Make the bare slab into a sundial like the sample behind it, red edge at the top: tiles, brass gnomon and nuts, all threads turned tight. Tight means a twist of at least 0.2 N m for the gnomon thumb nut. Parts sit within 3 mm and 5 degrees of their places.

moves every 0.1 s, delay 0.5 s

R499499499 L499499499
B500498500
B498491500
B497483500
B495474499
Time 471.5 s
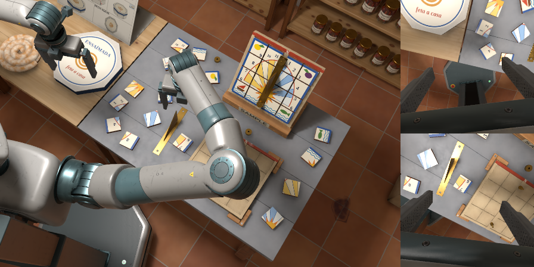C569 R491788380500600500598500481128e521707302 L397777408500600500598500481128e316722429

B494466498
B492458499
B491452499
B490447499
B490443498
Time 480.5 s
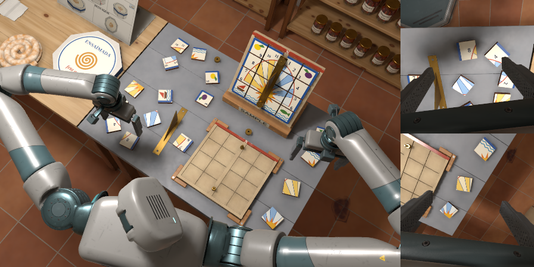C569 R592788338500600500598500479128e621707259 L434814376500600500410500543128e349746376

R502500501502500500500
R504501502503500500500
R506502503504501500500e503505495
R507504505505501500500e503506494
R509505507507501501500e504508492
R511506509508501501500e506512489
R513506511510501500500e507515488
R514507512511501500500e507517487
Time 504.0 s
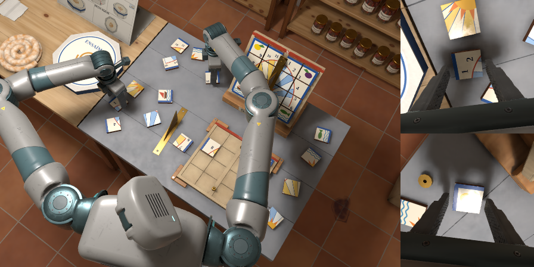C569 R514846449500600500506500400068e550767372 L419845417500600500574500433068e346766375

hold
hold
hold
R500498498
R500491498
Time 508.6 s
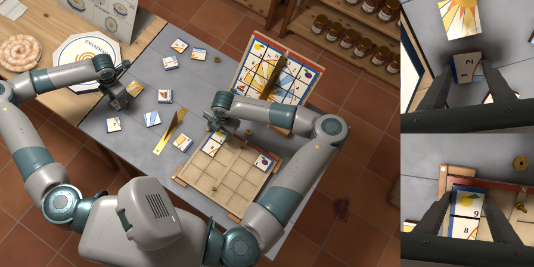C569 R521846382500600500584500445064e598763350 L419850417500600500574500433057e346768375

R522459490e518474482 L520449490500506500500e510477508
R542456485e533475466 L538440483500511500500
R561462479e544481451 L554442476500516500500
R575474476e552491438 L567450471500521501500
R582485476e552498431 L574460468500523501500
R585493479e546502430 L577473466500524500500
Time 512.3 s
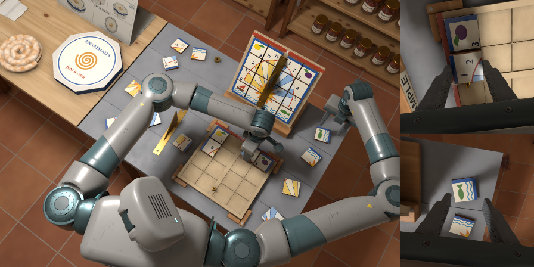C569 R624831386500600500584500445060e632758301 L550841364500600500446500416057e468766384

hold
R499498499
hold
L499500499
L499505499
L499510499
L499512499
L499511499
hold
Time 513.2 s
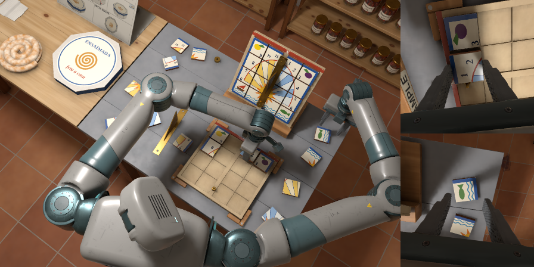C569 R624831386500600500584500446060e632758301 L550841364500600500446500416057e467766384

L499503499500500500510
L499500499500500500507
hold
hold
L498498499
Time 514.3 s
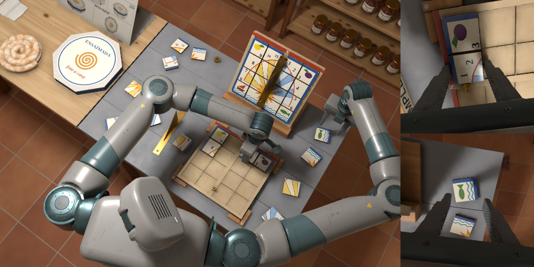C569 R624831386500600500584500445060e632758301 L550846364500600500446500416064e468769384

L440496544500456500500
L433497549500451500500
L430498550500449500500
L429499551500448500500e428497519
L429499551500448501500
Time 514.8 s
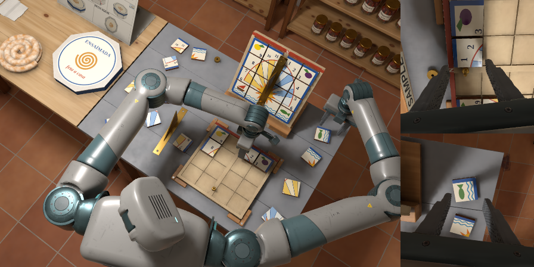C569 R624831386500600500584500446060e632758301 L544840369500600500461500408068e463765387

L429499552500448501500
L429499552500448501500
L428500552500448500500
L428499552500448500500e436500500
L429500551500448500500e439499496
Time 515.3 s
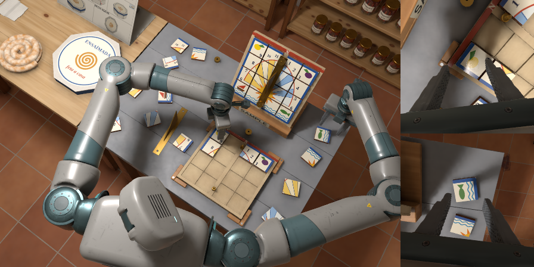C569 R624831386500600500584500445060e632758301 L517839388501600500527500404068e435764397

L432502549500451500500e446499495
L437506545500455501500
L449513536500464501500
L463518526500473501500
L478516515500484500500
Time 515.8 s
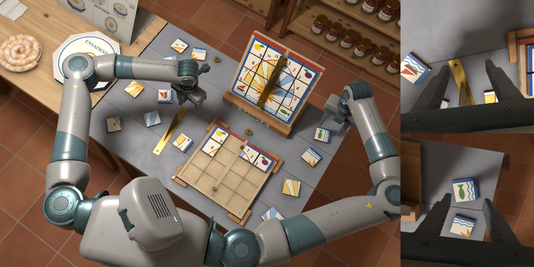C569 R624831386500600500584500445060e632758301 L489839409500600500584500446068e407764399

hold
hold
hold
hold
L499506499
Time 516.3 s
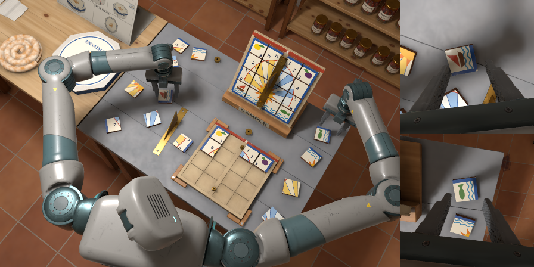C569 R624831386500600500584500445060e632758301 L468844424500600499600500497068e388765396

L499513499
L499515498
L499513499
hold
L498504499501500500482
hold
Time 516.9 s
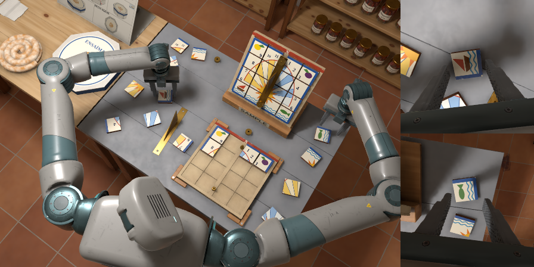C569 R624831386500600500584500445060e632758301 L466846426500600500600500501068e387767396

hold
hold
L499499499
L499492499
L499482497500502500490
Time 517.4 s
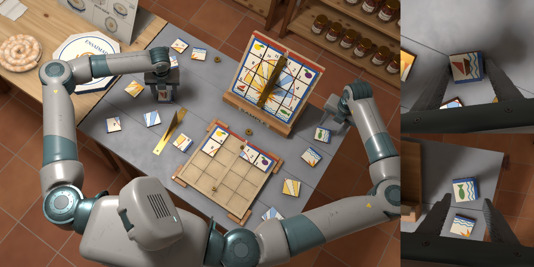C569 R624831386500600500584500445060e632758301 L466850426500600500600500501063e387770396

L498464489500507500500
Re499500502 L497449476500515500500e492471499
L497441456500528500500e488467497
L496442437499541500500e485465495
L497451423499551500500
L500461416499557501500
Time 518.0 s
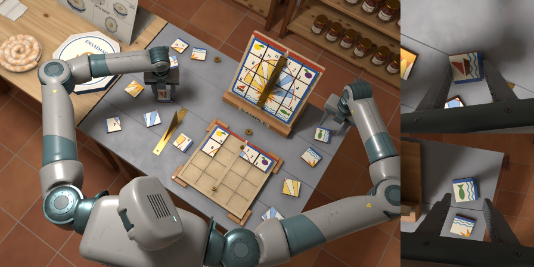C569 R624831386500600500584500445060e632758301 L466848425500600500600500500057e386769396

L506473414499559501500
L513484414499560501500
L521494416499561501500
L529501419499561501500
L538510422499561500500e568504511
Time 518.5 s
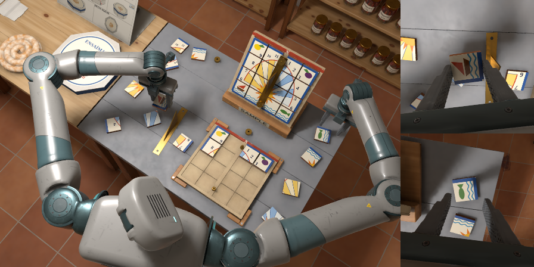C569 R624831386500600500584500445060e632758301 L466827405501600501589500455057e381757394

L545518425499560500500e581511509
L549527430499558500500
L549535437499553500500
L541541450499543499500
L530544463499531499500
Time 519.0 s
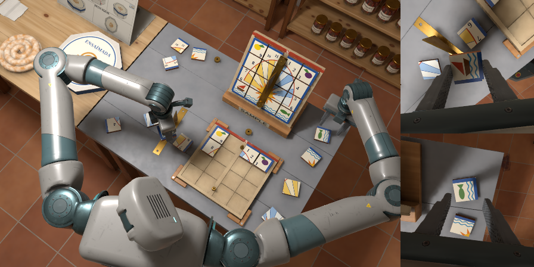C569 R624831386500600500584500445060e632758301 L474822372500600501527501404057e390753396

L517533478499518499500
L507519489500509499500
L502506495
hold
hold
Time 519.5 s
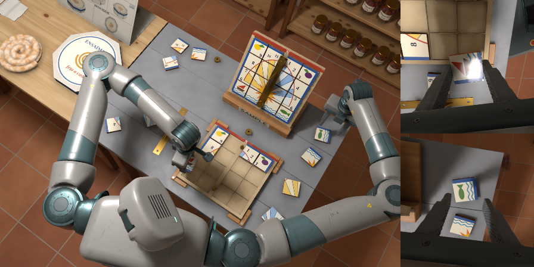C569 R624831386500600500584500445060e632758301 L493835348499600500456500410057e423760398

hold
L499505500
L499511500
L499513499
L499511499
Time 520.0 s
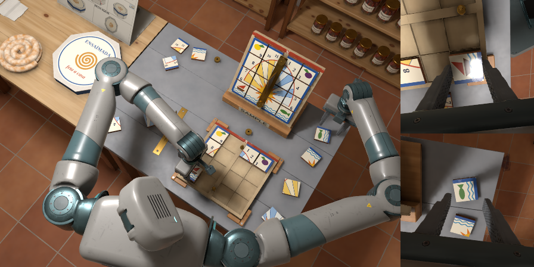C569 R624831386500600500584500446060e632758301 L496841344500600500445500416057e431767397

L499507499
L499504499500500500510
L499501500500500500507
hold
hold
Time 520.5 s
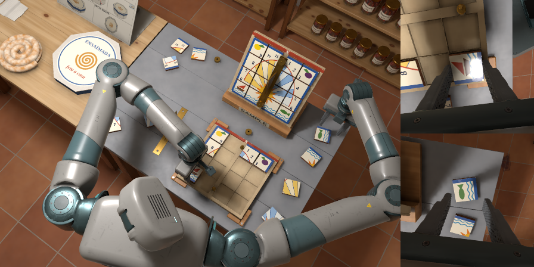C569 R624831386500600500584500445060e632758301 L496845344500600500445500416057e431769397

L499498499
L499492499
L498483500500500500504
L491470505
L480459512500501500500
L463457523500502500500
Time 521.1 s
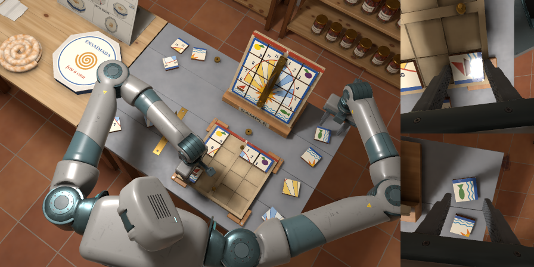C569 R624831386500600500584500445060e632758301 L496846344500600500445500416064e431770397

L447461532500503500500
L434473538500504500500
L428483541500505500500
L424492540500505500500
L423496538500505500500
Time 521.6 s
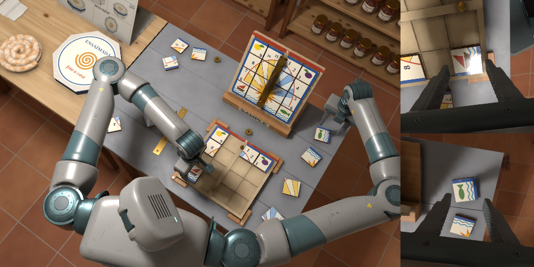C569 R624831386500600500584500445060e632758301 L494839345500600500445500416068e428765398

L421499534500505501500
L420500530500504501500
L420500525501504501500e407502455
L419499520501505500500e410501446
Re499498503 L418499515501505500500
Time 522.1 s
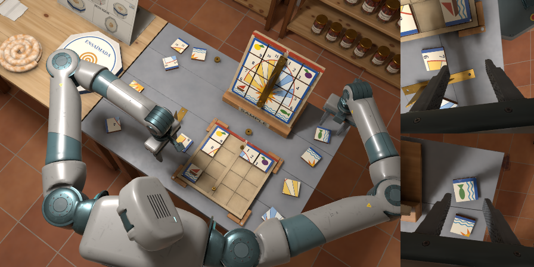C569 R624831386500600500584500446060e632758301 L470828360501600500441500419068e393757397

L417499509500505501500
L416500503500505501500
L416500498500504501500
L415500493500504501500
L415499489500504501500
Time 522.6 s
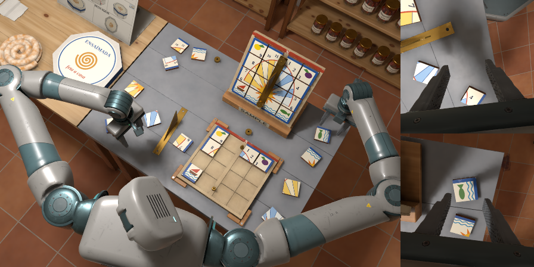C569 R624831386500600500584500445060e632758301 L438828372501600500436500423068e353759381

L414499485500505501500
L415499482501505501500
L418500480501505501500e470509404
L424501479500504501500e480509413
L439506482500503501500e489508432
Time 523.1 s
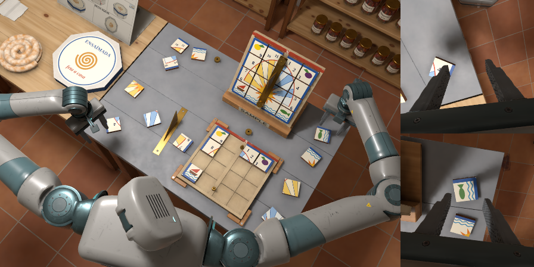C569 R624831386500600500584500445060e632758301 L405828373501600500431500428068e323761350

L456509486e494506452
L474509492500502501500
hold
L495502498
hold
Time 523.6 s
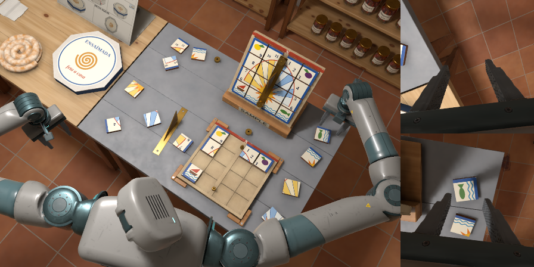C569 R624831386500600500584500445060e632758301 L372828366501600500426501433068e307764310

hold
hold
hold
hold
L501499499
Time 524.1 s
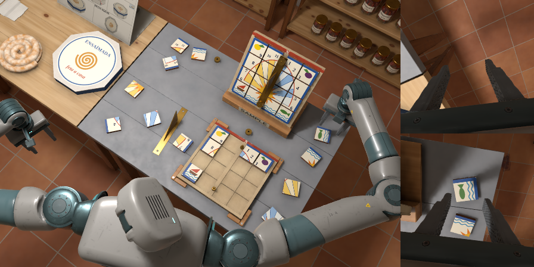C569 R624831386500600500584500445060e631758301 L360831363500600500425500434068e306765298

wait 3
B500500499
B499500492
B497500479
L501499499 B495499463
B494499450
B493499440
